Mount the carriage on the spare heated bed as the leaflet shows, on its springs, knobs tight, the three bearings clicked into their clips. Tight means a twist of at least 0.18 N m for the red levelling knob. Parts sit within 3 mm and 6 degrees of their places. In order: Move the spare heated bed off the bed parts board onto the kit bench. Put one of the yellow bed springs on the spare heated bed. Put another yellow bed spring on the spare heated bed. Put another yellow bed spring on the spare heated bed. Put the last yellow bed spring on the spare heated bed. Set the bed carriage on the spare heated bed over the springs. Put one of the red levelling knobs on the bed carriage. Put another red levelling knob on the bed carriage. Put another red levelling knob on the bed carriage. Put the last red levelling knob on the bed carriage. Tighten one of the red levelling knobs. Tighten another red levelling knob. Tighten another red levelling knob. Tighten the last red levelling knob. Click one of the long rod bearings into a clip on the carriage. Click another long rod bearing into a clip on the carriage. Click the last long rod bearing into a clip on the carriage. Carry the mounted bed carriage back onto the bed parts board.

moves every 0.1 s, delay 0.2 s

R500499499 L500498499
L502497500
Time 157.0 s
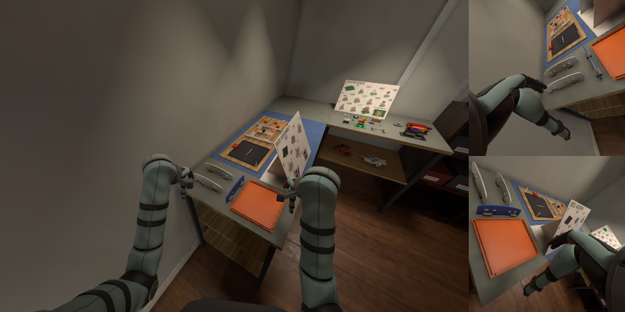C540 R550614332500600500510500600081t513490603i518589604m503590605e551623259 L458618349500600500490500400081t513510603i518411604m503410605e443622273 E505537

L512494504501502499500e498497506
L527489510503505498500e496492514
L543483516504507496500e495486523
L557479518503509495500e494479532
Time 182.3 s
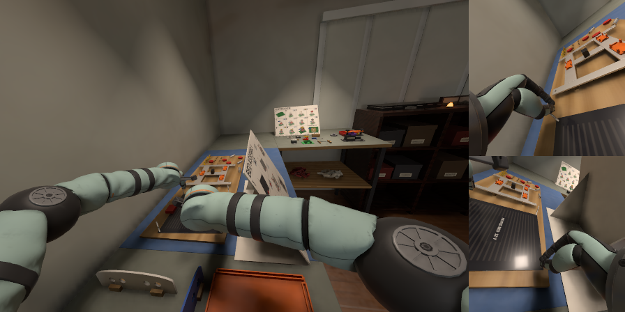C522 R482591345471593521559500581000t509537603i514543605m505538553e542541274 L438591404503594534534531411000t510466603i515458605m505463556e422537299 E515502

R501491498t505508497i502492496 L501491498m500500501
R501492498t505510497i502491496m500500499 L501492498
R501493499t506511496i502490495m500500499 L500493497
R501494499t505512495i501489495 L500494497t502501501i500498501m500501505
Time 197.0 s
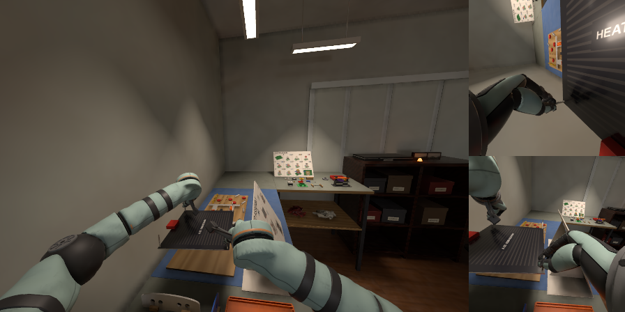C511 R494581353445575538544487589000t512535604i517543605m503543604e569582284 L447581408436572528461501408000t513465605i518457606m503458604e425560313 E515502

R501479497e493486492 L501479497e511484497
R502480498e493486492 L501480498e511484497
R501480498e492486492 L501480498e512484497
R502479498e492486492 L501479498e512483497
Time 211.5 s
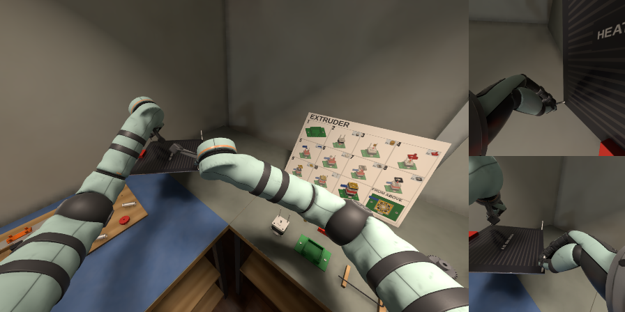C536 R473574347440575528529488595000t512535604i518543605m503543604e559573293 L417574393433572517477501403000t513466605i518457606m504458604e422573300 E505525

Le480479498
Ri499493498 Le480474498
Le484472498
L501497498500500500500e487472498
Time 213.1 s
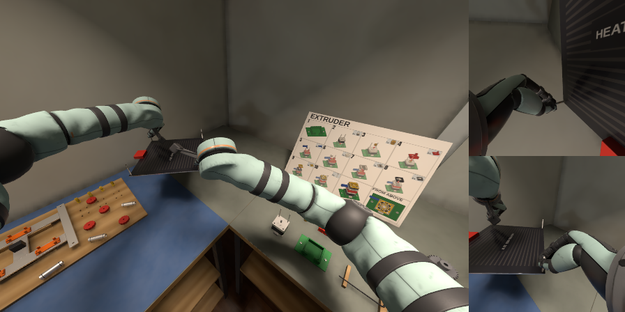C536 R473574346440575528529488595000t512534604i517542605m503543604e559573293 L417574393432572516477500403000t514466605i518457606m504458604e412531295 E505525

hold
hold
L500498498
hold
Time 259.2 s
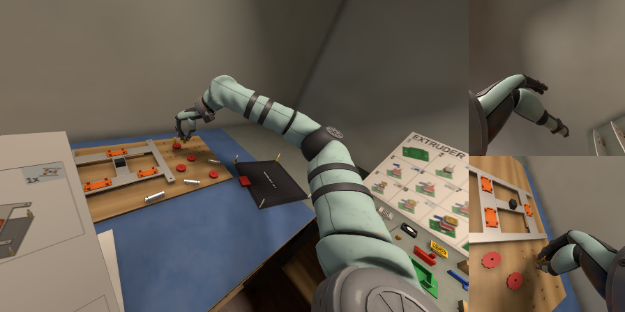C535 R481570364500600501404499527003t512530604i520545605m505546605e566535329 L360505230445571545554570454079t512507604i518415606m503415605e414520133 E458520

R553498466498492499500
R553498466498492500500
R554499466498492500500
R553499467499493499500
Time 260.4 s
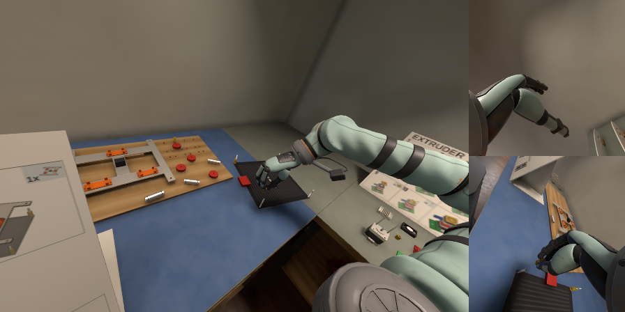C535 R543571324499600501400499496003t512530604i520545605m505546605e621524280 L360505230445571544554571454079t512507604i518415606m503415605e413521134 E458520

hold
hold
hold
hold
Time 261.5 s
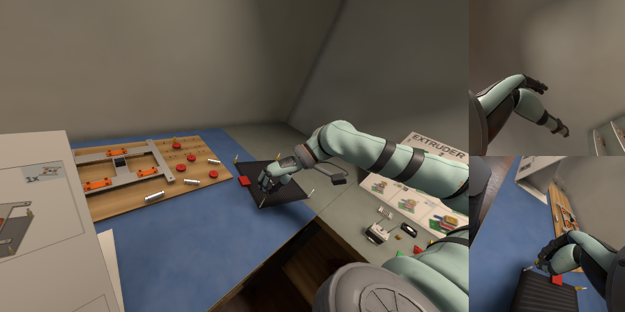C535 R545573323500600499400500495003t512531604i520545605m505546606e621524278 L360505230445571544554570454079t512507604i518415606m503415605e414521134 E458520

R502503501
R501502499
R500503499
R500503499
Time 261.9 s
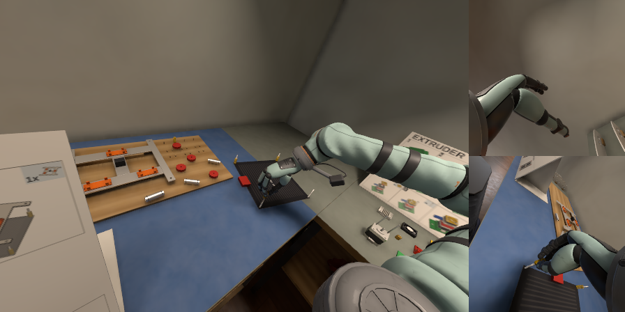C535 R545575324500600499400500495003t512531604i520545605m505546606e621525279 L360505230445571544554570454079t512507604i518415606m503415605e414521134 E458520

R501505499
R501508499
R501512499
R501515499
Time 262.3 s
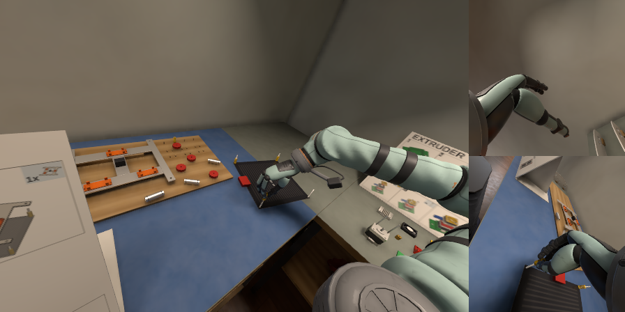C535 R545577324500600499400500495003t512531604i520545605m505546606e621525279 L360505230445571544554570454079t512507604i518415606m503415605e414521134 E458520

R500516499
R500513499
hold
R501500500
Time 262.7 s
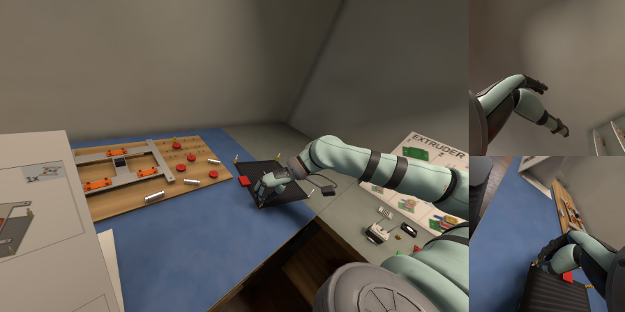C535 R545584324500600499400500495003t512530604i520545605m505546606e621525280 L360505230445571544554570454079t512507604i518415606m503415605e414521134 E458520

hold
hold
hold
hold
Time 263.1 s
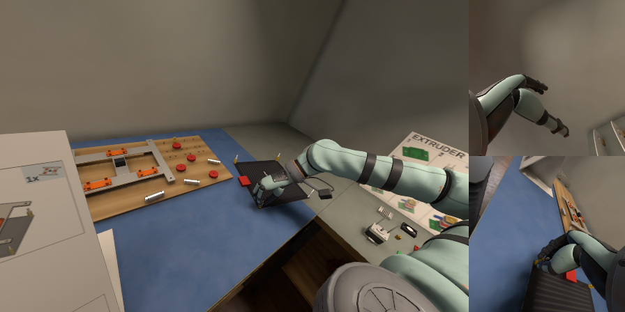C535 R545586324500600499400500495003t512530604i520545605m505546606e621525280 L360505230445571544554570454079t512507604i518415606m503415605e414521134 E458520

R500499500
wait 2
Rt500503499i499499500m500498499
Rt500501500i500499500m500499500
Rt500499500i500501500m500501500
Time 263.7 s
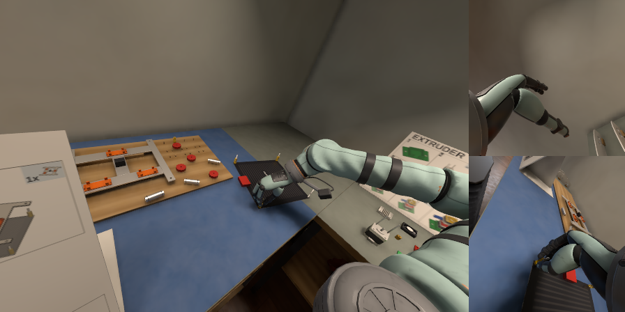C535 R545586324500600499400500495003t512530604i520545605m505546606e621525281 L360505230445571544554570454079t512507604i518415606m503415605e413521134 E458520

Rt500499500m500502500
Rt500498500i500502500m500502500
Rt500498500i500503500m500503500
Rt500495500i500506500m500506500
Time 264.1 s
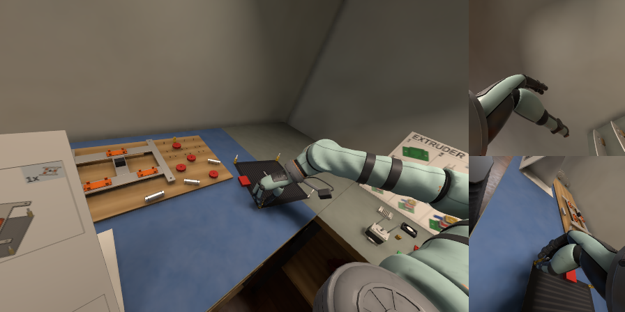C535 R545586324500600499400500495005t512529605i520546605m505547606e621525281 L360505230445571544554570454079t512507604i518415606m503415605e414521134 E458520

Rt500493500i500509500m500509500
Ri500508500
hold
hold
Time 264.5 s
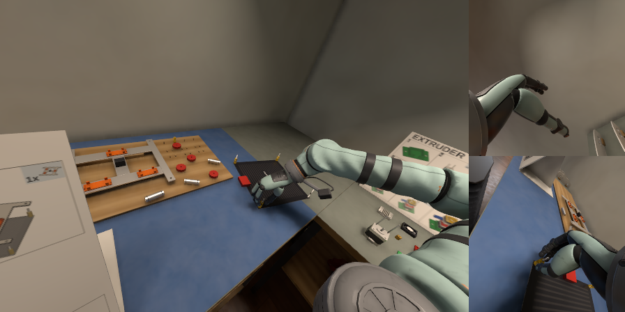C535 R545586324500600499400500495015t512525605i520552605m505553606e621525281 L360505230445571544554570454079t512507604i518415606m503415605e414521134 E458520

hold
Rm500500499
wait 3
R501497499
R501491499
R500484500
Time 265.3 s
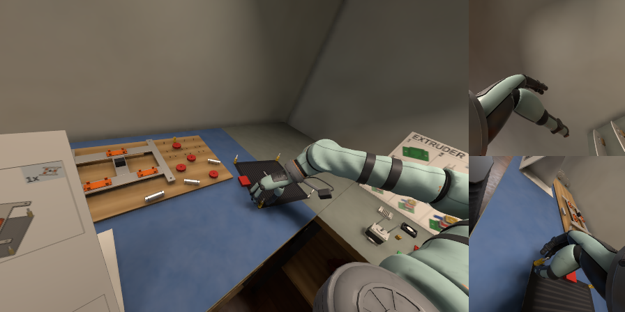C535 R545586324500600499400500495023t512521605i520557605m505557605e621525281 L360505230445571544554570454079t512507604i518415606m503415605e414521134 E458520

R496475503500503500500
R491469507500507500500
R477478516500516500500
R463491527501526500500e483495533
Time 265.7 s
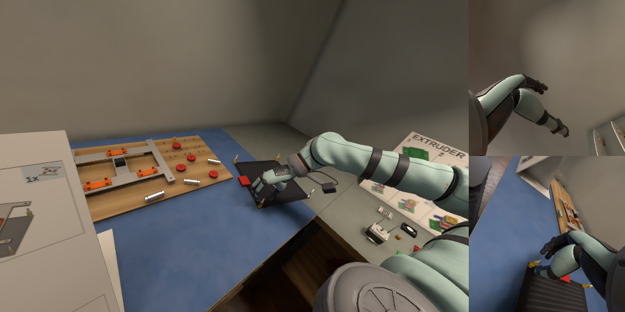C535 R545580325500600499400500497023t512521605i520557605m505557605e621524280 L360505230445571544554570454079t512507604i518415606m503415605e413521134 E458520

R456497532501531500500
R454498533501532501500
R454499533501532501500
R454499532501531501500
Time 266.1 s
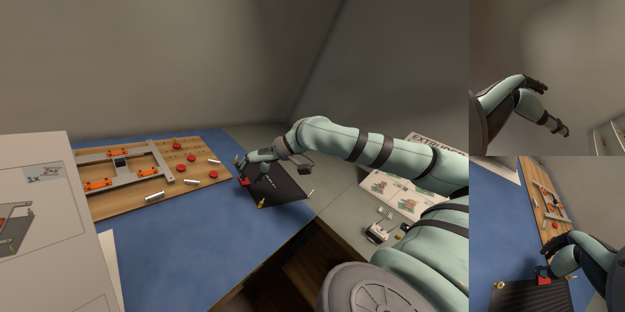C535 R530574336502600499405502531023t512521605i520557605m505557605e614522292 L360505230445571544554570454079t512507604i518415606m503415605e413521134 E458520

R454499533502532501500
R454499534502532501500e447528548
R454499533502532500500
R453498532503532500500
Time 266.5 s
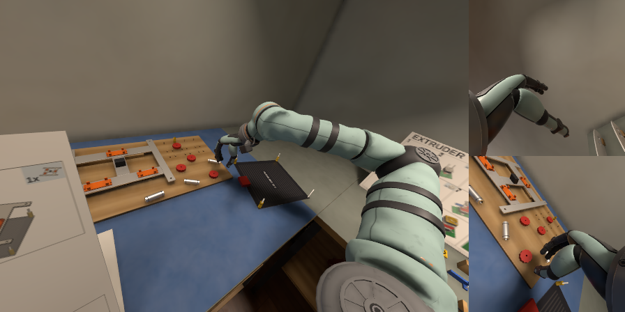C535 R510574350501600498430502571023t512521605i520557605m505557605e598530314 L360505230445571544554570454079t512507604i518415606m503415605e414520134 E458520

R454498533503532500500
R454499533502532499500
R454499532502532499500
R454499532502531500500
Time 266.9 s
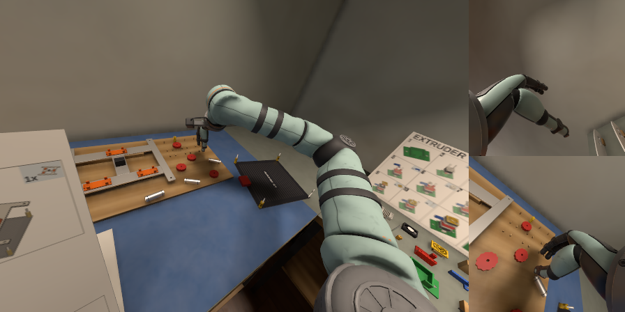C535 R491574365500600498471502596023t512521605i520557605m505557605e571538328 L360504230445571544554570454079t512507604i518415606m503415605e414520133 E458520

R458499529503529500500
R464500525503525500500
R476504517503517500500
R489510507502509500500
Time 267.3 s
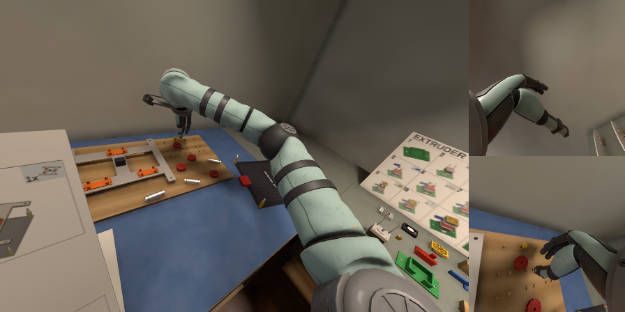C535 R471574380500600497517503598023t512521605i520557605m505557605e537539328 L360504229445571544554570454079t512507604i518415606m503415605e414520133 E458520

R497508502
R501503501502501500500
L502498500
hold
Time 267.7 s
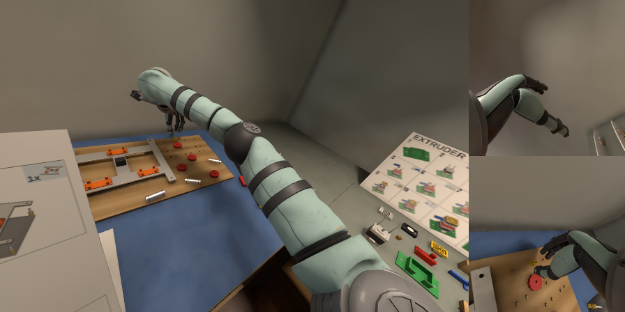C535 R464577385500600498534502594023t512521605i520557605m505557605e520541323 L360504229445571544554570454079t512507604i518415606m503415605e415520133 E458520

hold
hold
R503498498
R504498498
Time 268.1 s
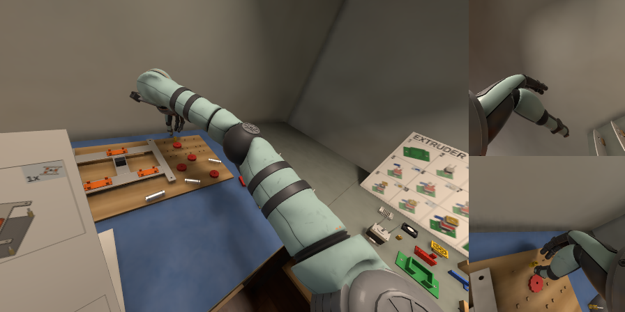C535 R464578385500600500534500594023t512521605i520557605m505557605e520541323 L360504229445571544554570454079t512507604i518415606m503415605e415520133 E458520

hold
hold
R502506499
R502512499
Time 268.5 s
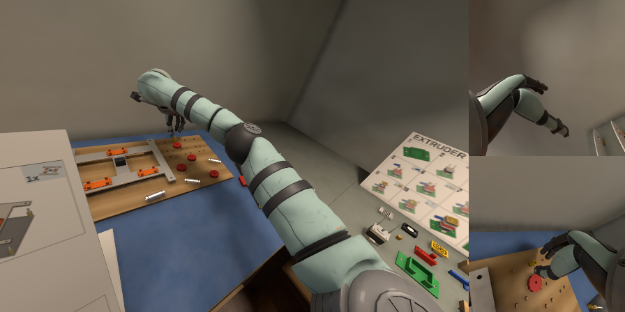C535 R464578385500600500534500594023t512521605i520557605m505557605e521541323 L360504229445571544554570454079t512507604i518415606m503415605e414520133 E458520

R502514499
R502513499
R502507499
hold
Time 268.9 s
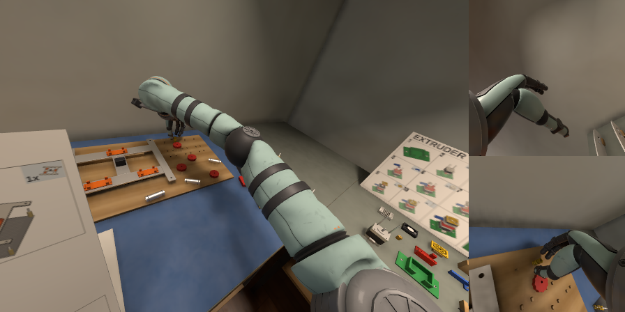C535 R464583385500600500534500594023t512521605i520557605m505557605e521543323 L360504229445571544554570454079t512507604i518415606m503415605e414520133 E458520

R502498498
hold
hold
R502499499t500504500i500498500m500498500
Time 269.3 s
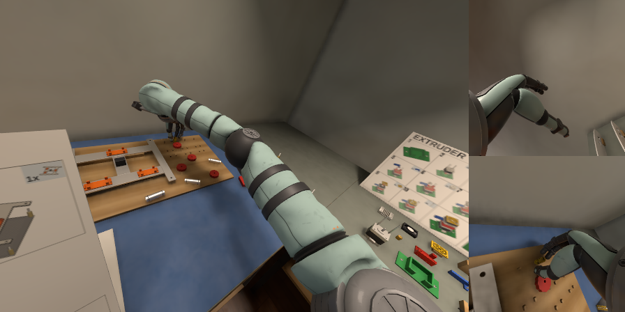C535 R464584385500600500534500594023t512521605i520557605m505557605e521544324 L360504229445571544554570454079t512507604i518415606m503415605e415520133 E458520

Rt500506500i500495500m500496500
Rm500496500
Rt500505500i500495500m500496500
Rt500505500i500495500m500496500
Rt500505500i500495500m500496500
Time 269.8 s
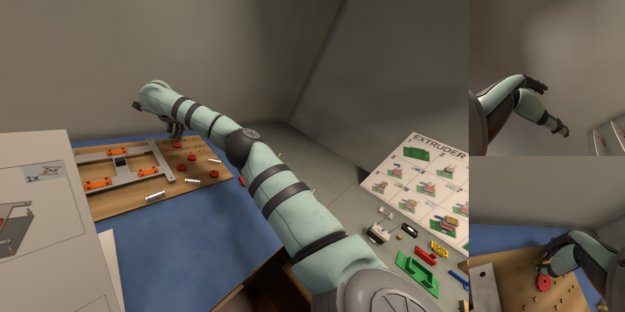C535 R464585385500600500534500594014t512526605i520553605m505553605e521544324 L360504229445571544554570454079t512507604i518415606m503415605e414520133 E458520

Rt500505500i500495500m500496500
Rt500505500i500495500m500496500
Rt500506500i500494500m500496500
Rt500501499i499500499m500495500
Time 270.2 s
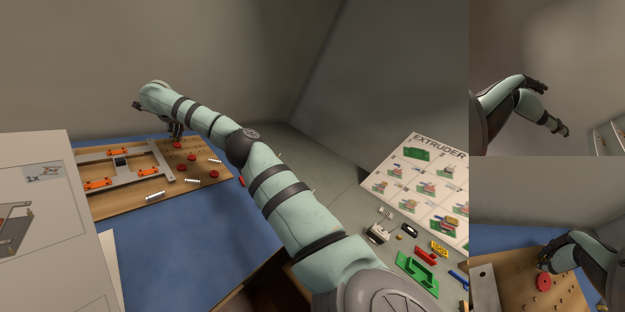C535 R464584385500600500534500594005t512531605i520548606m505549605e521544324 L360504229445571544554570454079t512507604i518415606m503415605e414520133 E458520

Rt501505498i499497499m500499499
Rt501507497i498497498m500499498
hold
Rt501505498m500499499
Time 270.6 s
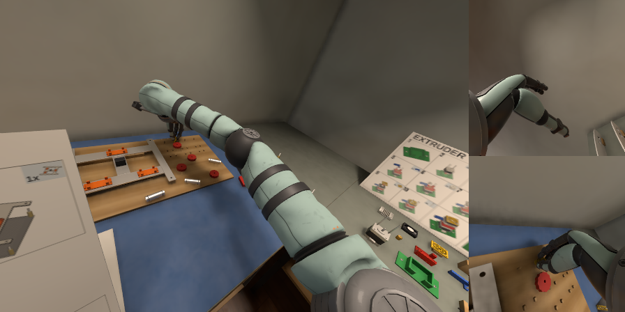C535 R464584385500600500534500594002t512532605i520546606m505547605e521544324 L360504229445571544554570454079t512507604i518415606m503415605e414520133 E458520

Rt501505499
hold
R502496499
R502490499
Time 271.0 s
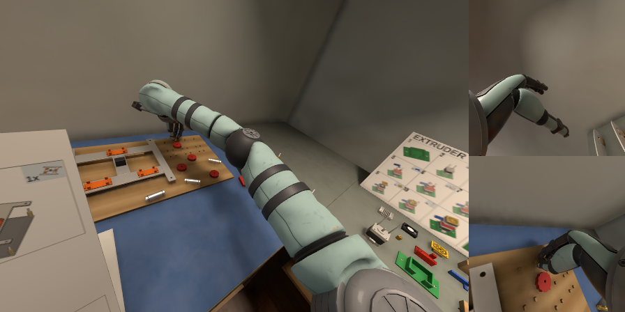C535 R464584385500600500534500594002t512533605i520546606m505548605e521544324 L360504229445571544554570454079t512507604i518415606m503415605e415520133 E458520

R502484499m500498499
R504475498500499500500
R507469496500497500500
R521474492500490500500t501506498e535487512
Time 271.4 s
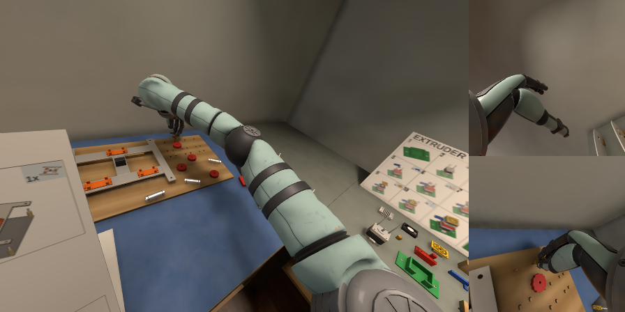C535 R464580385500600500534500594002t512533605i520546606m505548605e521543323 L360504229445571544554570454079t512507604i518415606m503415605e415520133 E458520

R537483487500482500500
R551490483499476500500
R558495479498472500500
R560498478498471500500
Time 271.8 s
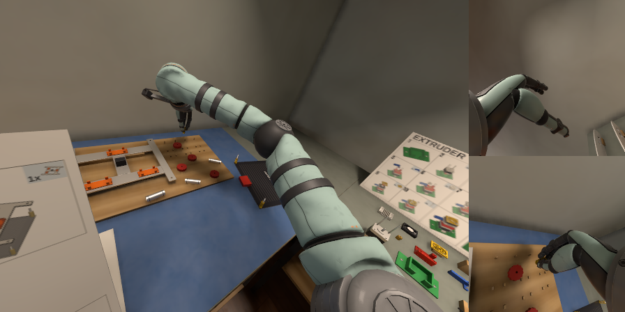C535 R475570381500600501515499599002t512533605i520547606m505548605e537537328 L360504229445571545554570454079t512507604i518415606m503415605e415520133 E458520

R561499478499470500500
R561498477499469500500
R561498477498469500500
R561498478498470500500
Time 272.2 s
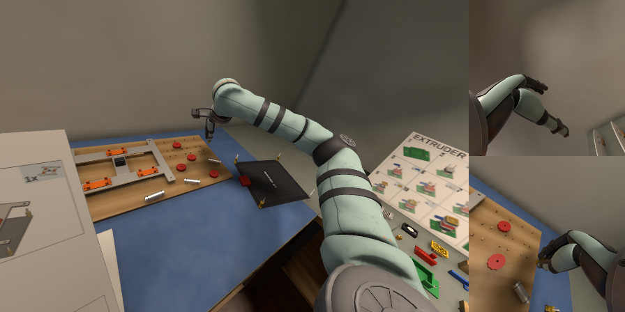C535 R501570372500600501470499595002t512533605i520547606m505548605e575537327 L360504230445571545554570454079t512507604i518415606m503415605e414520133 E458520

R560498478498470500500
R557498479498471500500
R553498481499473500500
R538502487499481500500e518492473
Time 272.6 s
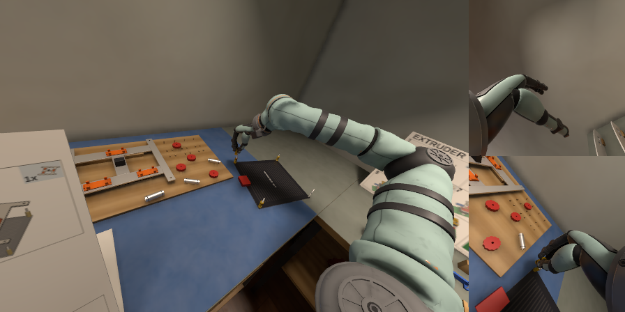C535 R526570362500600500431500572002t512533605i520547606m505548605e603527308 L360504230445571545554571454079t512507604i518415606m503415605e414520133 E458520

R521507493499490500500
R509508498499495500500
R503503499
hold
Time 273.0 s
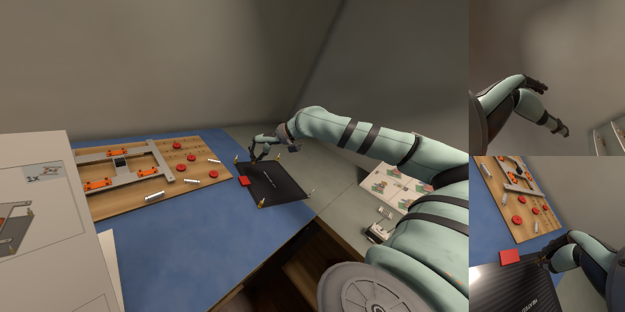C535 R540572357500600500416500554002t512533605i520547606m505548605e612521295 L360505230445571544554570454079t512507604i518415606m503415605e413521134 E458520

hold
hold
hold
R500499500
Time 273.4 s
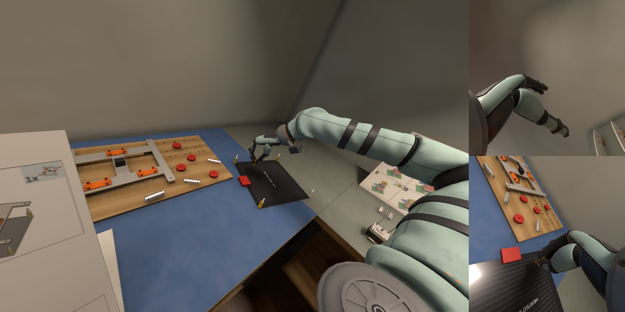C535 R540573357500600500415501553002t512533605i520547606m505548605e612521295 L360505230445571544554570454079t512507604i518415606m503415605e414520134 E458520

R499499500
hold
R500498499
hold
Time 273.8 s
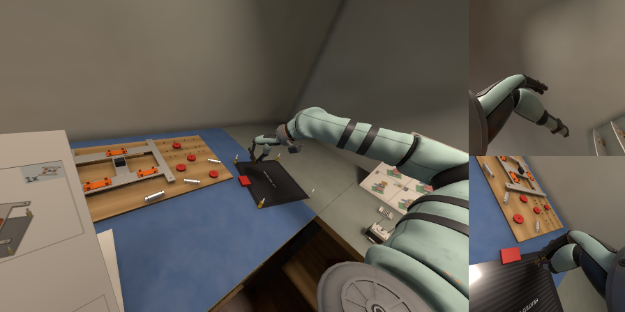C535 R540573357500600499415501553002t512533605i520547606m505548605e612522295 L360505230445571544554570454079t512507604i518415606m503415605e414520134 E458520

hold
B500500498
B499500488
B497500471
B495500455
B494500444
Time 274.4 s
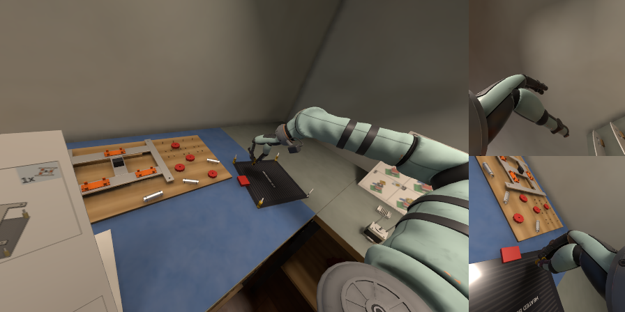C535 R540573357501600499415501553002t512533605i520547606m505548605e612522295 L360505230445571544554570454079t512507604i518415606m503415605e414520134 E458520

B494500438
B494500439
B495500446
B496499457
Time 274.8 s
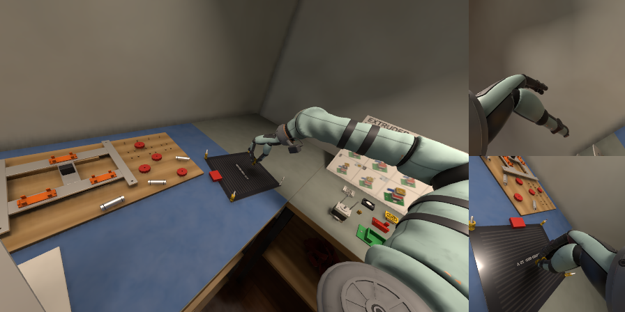C535 R540573357500600500415501553002t512533605i520547606m505548605e612522295 L360504230445571544554571454079t512507604i518415606m503415605e414520134 E458520

B497499474
hold
hold
hold
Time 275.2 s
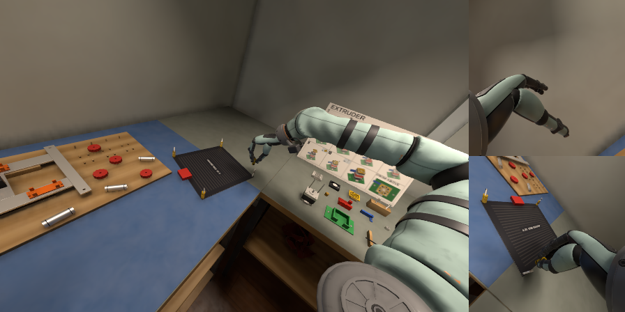C535 R540573357500600499415500553002t512533605i520547606m505548605e612522295 L360504230445571544554570454079t512507604i518415606m503415605e413521134 E458520

hold
hold
hold
hold
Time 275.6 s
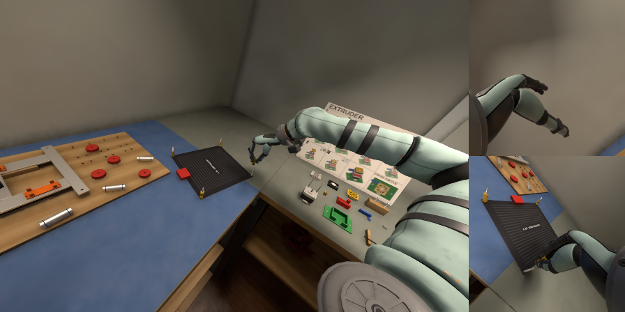C535 R540573357500600499415501553002t512533605i520547606m505548605e612522295 L360505230445571544554570454079t512507604i518415606m503415605e414520134 E458520

hold
R502498499
R504498499
R505499499
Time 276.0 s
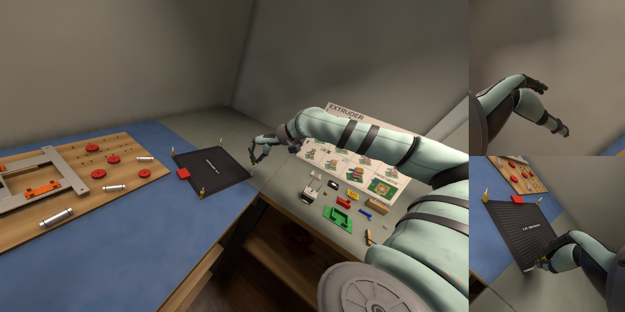C535 R540573357500600499415501553002t512533605i520547606m505548605e612522295 L360505230445571544554570454079t512507604i518415606m503415605e414520134 E458520

R504499499
hold
R501498499
hold
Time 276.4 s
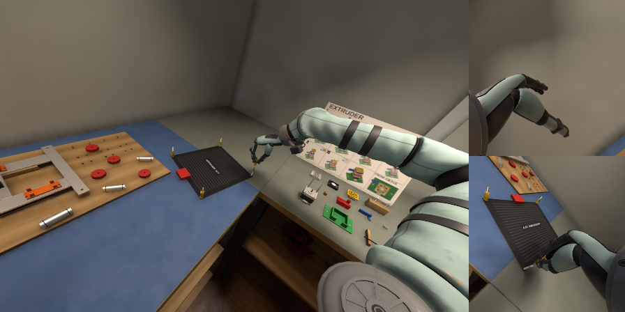C535 R542573357500600499415501553002t512533605i520547606m505548605e612521294 L360505230445571544554570454079t512507604i518415606m503415605e414520134 E458520

hold
hold
hold
R501498499
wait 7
R502502499
R503505499
R502505499
R501504499
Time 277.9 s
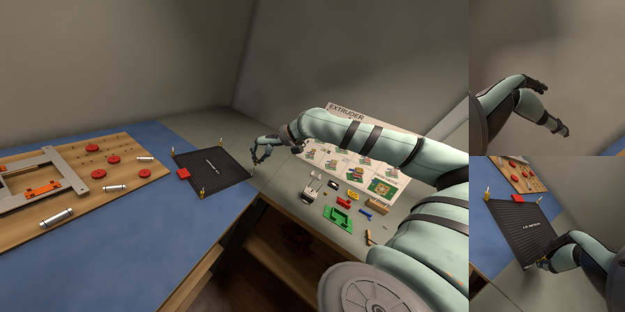C535 R542573357500600500415501553002t512533605i520547606m505548605e613521294 L360505230445571544554570454079t512507604i518415606m503415605e414520134 E458520

R500503499
R501502499
R501504499
R501506499t500505498
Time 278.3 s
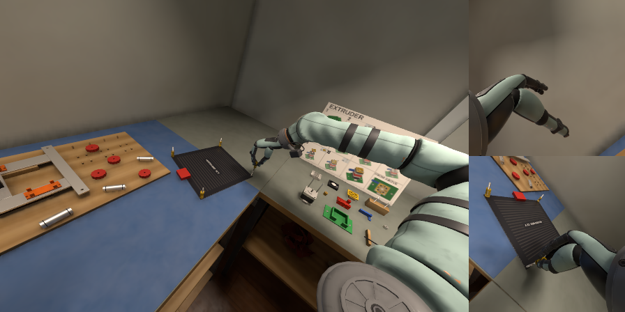C535 R542576357500600499415501553002t512533605i520547606m505548605e612521294 L360505230445571544554570454079t512507604i518415606m503415605e414520134 E458520

R501511499
R500515499
R500516499
R501515499
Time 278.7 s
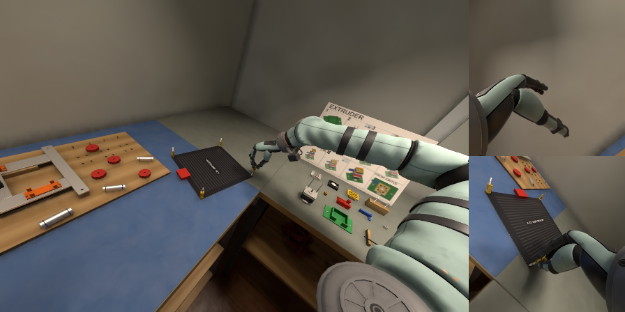C535 R542580357500600499415501553002t512533604i520546606m505548605e612521294 L360505230445571544554570454079t512507604i518415606m503415605e414520134 E458520

R501508499
hold
hold
hold
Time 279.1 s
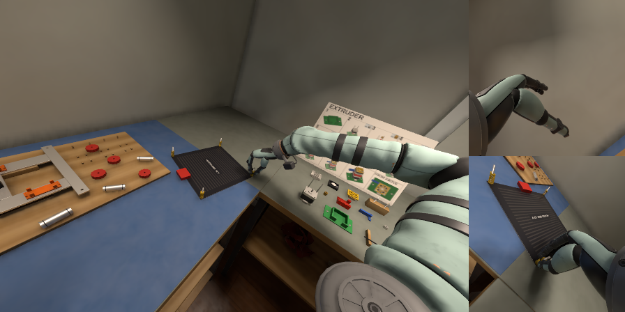C535 R542586357500600499415501553002t511533604i520546605m505548605e612522295 L360505230445571544554570454079t512507604i518415606m503415605e414520134 E458520

Rt501503500i500498500m500499500
Rt500499500i500499500m500499500
Ri500501500m500501500
Rt500498500i500502500m500502500
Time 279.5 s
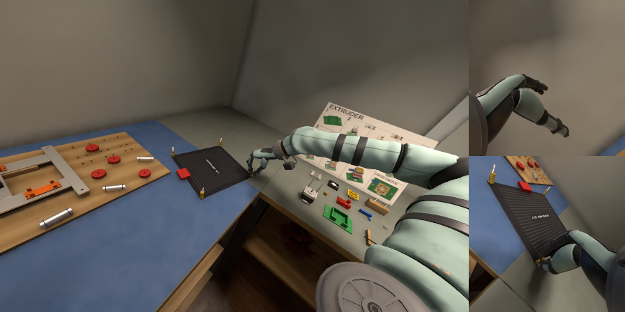C535 R542586357500600499415501553002t511533604i520546606m505548605e612522295 L360505230445571544554570454079t512507604i518415606m503415605e414520134 E458520

Rt500498500i500503500m500503500
Rt500497500i500503500m500503500
Rt501491500i500509500m500508500
Rt501486500i500513500m500513500
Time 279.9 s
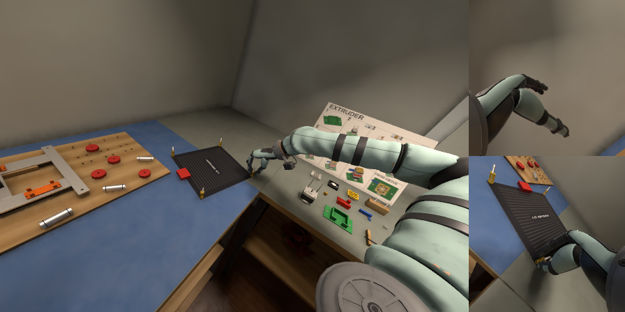C535 R542586357500600499415501553006t511530605i520548606m505550605e612522295 L360505230445571544554570454079t512507604i518415606m503415605e414520134 E458520

Rt501487500i500513500m500512500
Rm500507500
hold
hold
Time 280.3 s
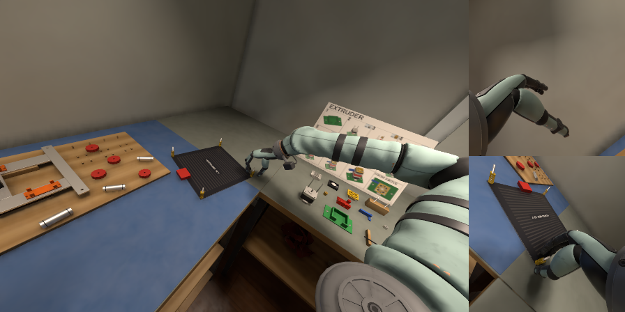C535 R542586357500600499415501553030t512519605i520560606m505562605e612522295 L360505230445571544554570454079t512507604i518415606m503415605e414520134 E458520

hold
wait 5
R500494500
R500486500
R497477498500499500500
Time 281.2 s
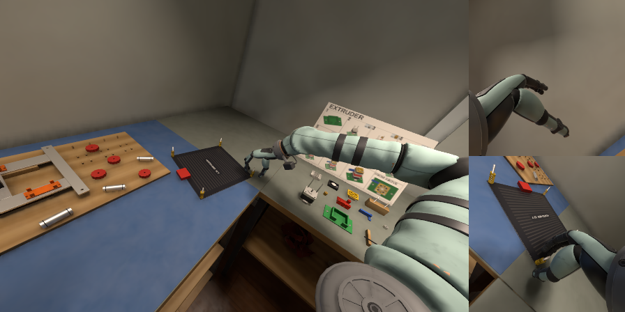C535 R542586357500600499415501553036t512515605i520564606m505564605e612522295 L360505230445571544554570454079t512507604i518415606m503415605e414520134 E458520

R492468497500497500500
R477472495500492500500
R455485491500485500500
R442495489500480500500
